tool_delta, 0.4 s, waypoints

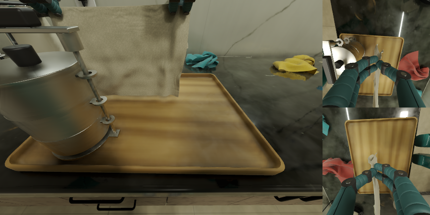R 32 -11 251, 1 100 1, 0 1 -100, 0, tips 0 -7 145, 12 3 146, -12 3 146. L -192 -10 252, 1 100 1, 0 -1 100, 0, tips 0 8 146, 12 -4 147, -12 -3 147. Base. Head 0 42. Camera 1050, 0 67 74, 100 0 0

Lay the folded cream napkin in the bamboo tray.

R491383595500500500500t500521489i500485492m500484492 L509619595500500501500t500476487i500517491m500519490 B500500500
